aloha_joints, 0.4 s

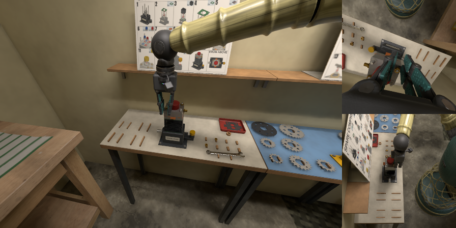R joints 142 23 60 110 -46 -72 73, 593 32 222, 0 1 -100, 10 100 1, 19. Torso joints 443. Camera 139 0 509, 82 2 -57, 2 -100 0
[2.476, 0.394, 1.052, 1.917, -0.798, -1.265, 1.274, 0.17, 0.443]

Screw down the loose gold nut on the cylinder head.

[2.560, 0.312, 0.943, 1.892, -0.689, -1.197, 1.737, 0.00, 0.443]
